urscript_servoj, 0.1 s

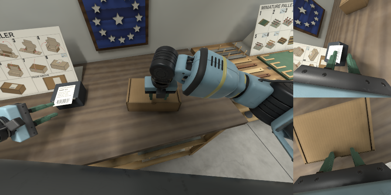R joints 100 16 -78 98 64 -96 73, 506 -22 98, 20 1 -98, 7 -100 1, 50. L joints 88 107 -95 138 3 -14 6, 400 386 114, 80 -29 -53, -59 -16 -79, 31. Torso joints 412. Base. Head 4 53. Camera 185 5 511, 60 4 -80, 7 -100 0
servoj([1.7476, 0.2836, -1.3641, 1.7140, 1.1222, -1.6826, 1.2804]) # right
rq_move(139) # right
servoj([1.5323, 1.8683, -1.6645, 2.4093, 0.0454, -0.2505, 0.0973]) # left
rq_move(183) # left
set_torso([0.412])
set_base([0.000, 0.000, 0.0000])
set_head([0.0715, 0.9190])

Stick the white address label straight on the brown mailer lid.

servoj([1.7357, 0.2853, -1.3801, 1.7087, 1.1082, -1.6626, 1.2793]) # right
servoj([1.5311, 1.8689, -1.6620, 2.4099, 0.0473, -0.2502, 0.0963]) # left
set_base([0.000, 0.000, 0.0004])
set_head([0.0736, 0.9183])
